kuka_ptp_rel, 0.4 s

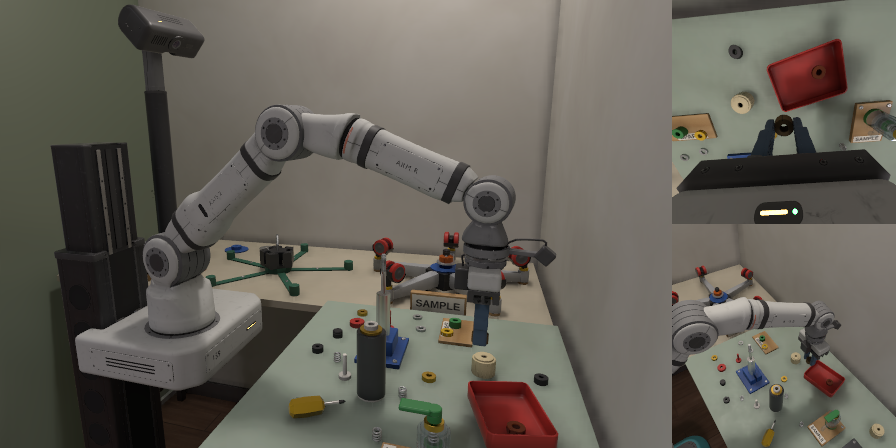R joints 7 43 69 0 69 -8, 710 -85 121, -1 0 -100, 0 -100 0, 26. Torso joints 409. Camera 704 -822 465, -30 93 -22, 95 31 -1

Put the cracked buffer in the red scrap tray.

PTP_REL {A1 1.42, A2 9.65, A3 -10.50, A4 -0.02, A5 0.81, A6 -1.41}
GRIP(0.0)
